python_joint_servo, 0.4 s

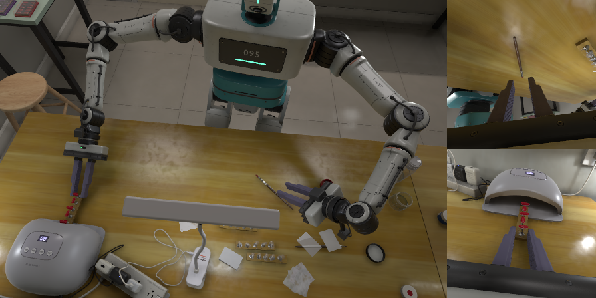R joints 14 77 -37 95 9 -8 -111, 597 -474 28, 91 8 -40, 9 -100 0, 25. L joints 88 46 -99 70 138 -90 75, 452 193 78, -41 -60 -69, 83 -56 0, 30. Torso joints 244. Base. Camera 801 43 890, -49 -8 -87, -22 98 3
right.servo_j([0.251, 1.339, -0.647, 1.650, 0.157, -0.143, -1.943])
right.gripper.move(0.025)
left.servo_j([1.540, 0.799, -1.733, 1.220, 2.413, -1.578, 1.317])
left.gripper.move(0.030)
torso.move(0.244)
base.move(0.000, 0.000, 0.000)

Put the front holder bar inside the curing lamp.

right.servo_j([0.769, 1.224, -1.125, 1.445, 0.395, -0.124, -2.142])
right.gripper.move(0.000)
